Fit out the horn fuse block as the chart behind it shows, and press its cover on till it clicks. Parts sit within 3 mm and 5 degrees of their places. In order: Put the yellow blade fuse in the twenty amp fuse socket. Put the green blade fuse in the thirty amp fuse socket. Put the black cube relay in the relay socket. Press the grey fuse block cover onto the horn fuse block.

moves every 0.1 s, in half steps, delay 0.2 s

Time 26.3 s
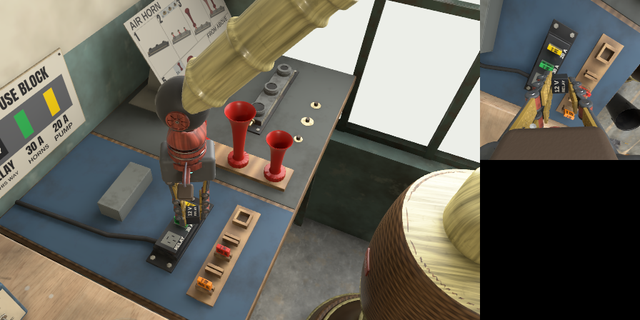C548 R481663366500600500600500504027e559522356

R464510487499540503500
R473520488499540503500
R480526490498536501500
R490524495500526500500
R497518499501514502500
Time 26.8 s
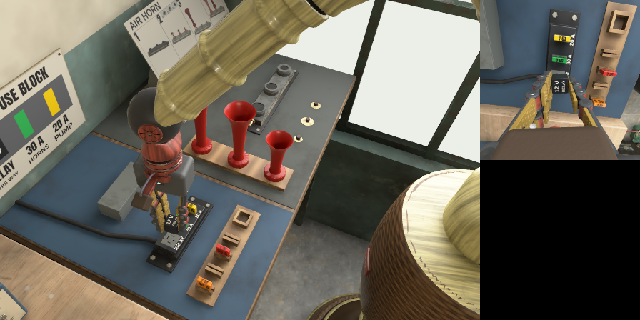C548 R472666362500600500595500469027e552527355

R503508501
hold
hold
hold
hold
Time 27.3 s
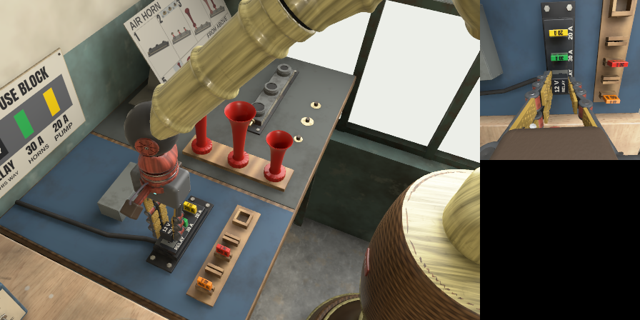C548 R470670361499600500591501458027e549530355

R503500501499500498500
R503504503
R503506503
R503506501
R504508501
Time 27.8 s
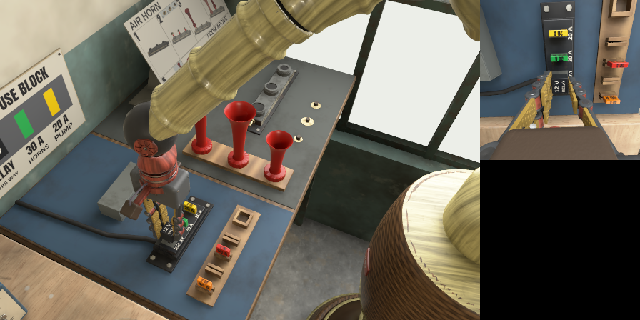C548 R470671361500600500591500458027e548530355

R504508501
R503506503
hold
hold
R503512501
R503520501
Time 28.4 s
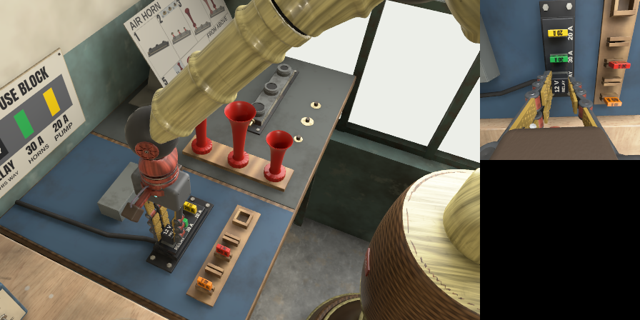C548 R470673361500600500591500458027e547531355

R503524501
R503524503
R503520503
hold
hold
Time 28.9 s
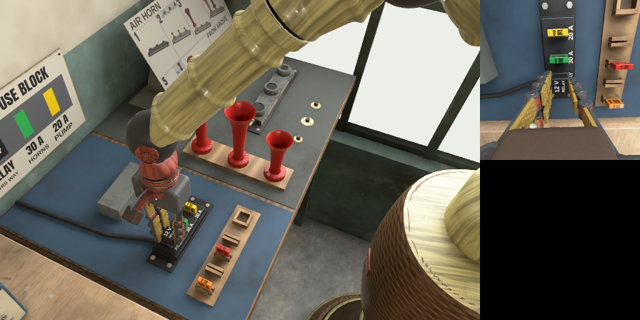C548 R470675361500600500591500458027e546533355

R503506503
R503494503
R503492503
hold
hold
